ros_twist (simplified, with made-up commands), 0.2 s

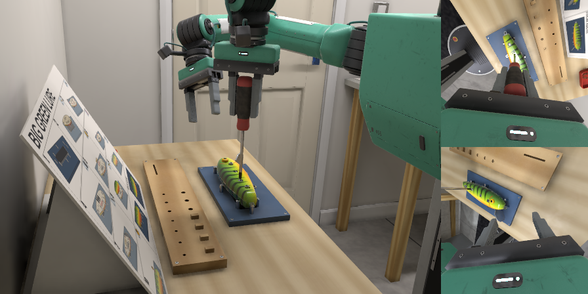R 514 -240 111, 0 50 -86, 50 -75 -44, 70. L 490 -16 179, 0 0 -100, 82 -57 0, 29. Base. Camera 747 725 387, -26 -90 -34, -96 27 3

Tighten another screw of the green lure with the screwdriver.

right_twist: {linear: {x: 0.000, y: 0.000, z: 0.000}, angular: {x: 0.00, y: 0.00, z: 0.00}}
right_gripper: {position: 0.070}
left_twist: {linear: {x: 0.000, y: 0.000, z: 0.000}, angular: {x: 0.00, y: 0.00, z: 0.00}}
left_gripper: {position: 0.019}
cmd_vel: {linear: {x: 0.000, y: 0.000}, angular: {z: 0.00}}
